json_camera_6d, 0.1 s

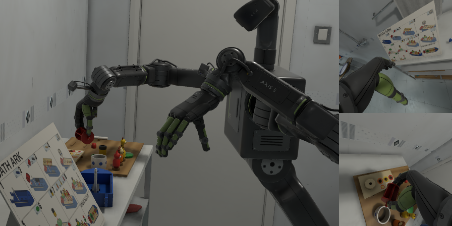R -295 55 1954, -6 98 21, -54 -21 82, 49, tips 15 12 124, 23 76 126, 6 76 125, -10 42 57, -22 42 51. L 32 81 1299, -5 98 20, 90 -4 42, 96, tips 15 12 123, 21 -106 124, 4 -106 125, -13 -107 122, -28 -104 102. Base. Camera 613, 6 -98 -21
{"right": {"position": [-0.295, 0.055, 1.954], "rotation": [-0.839, 0.062, -0.540, -0.540, -0.207, 0.816], "gripper": 0.049, "thumb": [0.015, 0.012, 0.124], "index": [0.023, 0.076, 0.126], "middle": [0.006, 0.076, 0.125], "ring": [-0.010, 0.042, 0.057], "little": [-0.022, 0.042, 0.051]}, "left": {"position": [0.032, 0.081, 1.299], "rotation": [-0.423, -0.207, 0.882, 0.905, -0.039, 0.424], "gripper": 0.096, "thumb": [0.015, 0.012, 0.123], "index": [0.021, -0.106, 0.124], "middle": [0.004, -0.106, 0.125], "ring": [-0.013, -0.107, 0.122], "little": [-0.028, -0.104, 0.102]}, "base": [0.000, 0.000, 0.000]}

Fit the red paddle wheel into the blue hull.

{"right": {"position": [-0.281, 0.064, 1.895], "rotation": [-0.738, 0.092, -0.668, -0.672, -0.191, 0.716], "gripper": 0.034, "thumb": [0.016, 0.031, 0.122], "index": [0.023, 0.067, 0.124], "middle": [0.006, 0.067, 0.123], "ring": [-0.010, 0.043, 0.056], "little": [-0.021, 0.042, 0.050]}, "left": {"position": [0.032, 0.081, 1.299], "rotation": [-0.423, -0.208, 0.882, 0.904, -0.038, 0.425], "gripper": 0.096, "thumb": [0.015, 0.012, 0.123], "index": [0.021, -0.106, 0.124], "middle": [0.004, -0.106, 0.125], "ring": [-0.013, -0.107, 0.122], "little": [-0.028, -0.104, 0.102]}, "base": [0.000, 0.000, 0.000]}
